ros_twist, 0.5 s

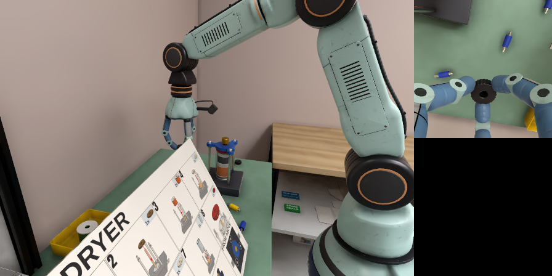R 447 -79 177, 0 1 -100, 28 96 1, 22, tips 0 -18 146, 16 10 146, -17 10 146. Base. Camera 203 543 448, 24 -91 -35, -96 -27 3

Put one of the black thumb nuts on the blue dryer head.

twist: {linear: {x: -0.220, y: -0.102, z: 0.055}, angular: {x: 0.00, y: 0.00, z: 0.48}}
gripper: {position: 0.007}
thumb: {thumb_x: 0.000, thumb_y: 0.000, thumb_z: 0.000}
index: {index_x: 0.000, index_y: 0.000, index_z: 0.000}
middle: {middle_x: 0.000, middle_y: 0.000, middle_z: 0.000}
cmd_vel: {linear: {x: 0.000, y: 0.000}, angular: {z: 0.000}}
